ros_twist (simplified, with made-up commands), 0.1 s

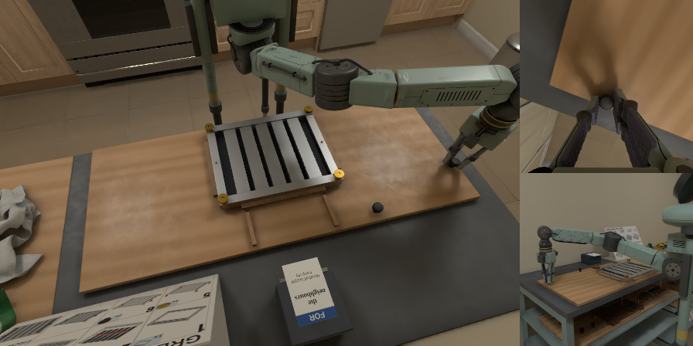R 707 443 929, 0 0 -100, -92 -40 0, 22. Base. Camera 1026 -164 1556, -54 12 -84, 24 97 -1

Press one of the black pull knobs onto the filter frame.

twist: {linear: {x: 0.000, y: 0.000, z: 0.000}, angular: {x: 0.00, y: 0.00, z: 0.00}}
gripper: {position: 0.014}
cmd_vel: {linear: {x: 0.000, y: 0.000}, angular: {z: 0.00}}
